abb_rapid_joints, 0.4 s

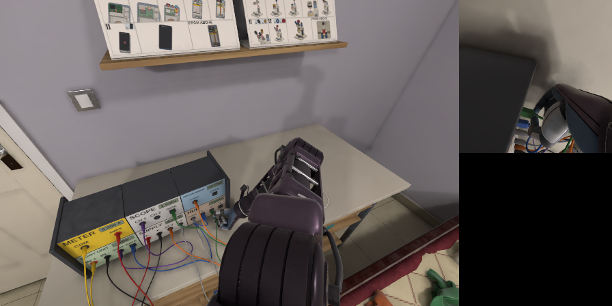R joints 162 100 129 83 -140 -30 32, 307 -426 844, 93 36 -10, -15 11 -98, 0, tips 12 31 91, 16 46 93, 5 37 53, -9 35 48, -18 34 43. Torso joints 770. Base. Head -66 39. Camera 82 -80 1503, 31 -71 -63, -92 -40 0
MoveAbsJ [162.2,99.7,129.4,82.9,-140.4,-30.2,31.9], vmax, fine, tool0;
g_MoveTo 0.0;
Set_thumb [12.3,30.8,91.0];
Set_index [15.5,46.0,92.7];
Set_middle [5.4,37.5,52.7];
Set_ring [-8.6,34.9,47.7];
Set_little [-17.9,34.0,43.4];
Set_torso [770.2];
Set_base [0.0,0.0,0.0];
Set_head [-66.4,39.0];

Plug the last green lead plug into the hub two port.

MoveAbsJ [164.7,100.2,128.4,80.9,-143.9,-30.5,35.8], vmax, fine, tool0;
g_MoveTo 0.3;
Set_thumb [17.2,50.4,77.2];
Set_index [19.8,27.1,78.5];
Set_ring [-8.8,35.1,47.4];
Set_little [-17.6,34.0,43.5];
Set_base [0.0,-0.2,0.0];
